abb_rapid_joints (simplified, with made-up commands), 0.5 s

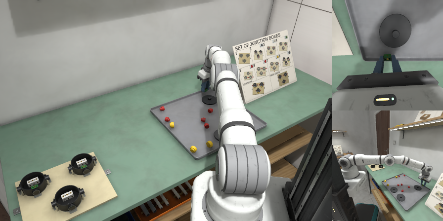R joints 86 82 25 5 67 -42, 129 -789 41, 9 -11 -99, 73 69 -1, 21. Torso joints 545. Base. Camera 189 457 824, 9 -79 -60, -99 -12 0
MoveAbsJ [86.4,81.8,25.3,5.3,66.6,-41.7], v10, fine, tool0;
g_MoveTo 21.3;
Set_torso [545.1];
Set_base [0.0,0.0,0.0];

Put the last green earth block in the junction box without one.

MoveAbsJ [82.5,60.3,61.8,5.6,51.3,-38.7], v300, fine, tool0;
g_MoveTo 0.0;
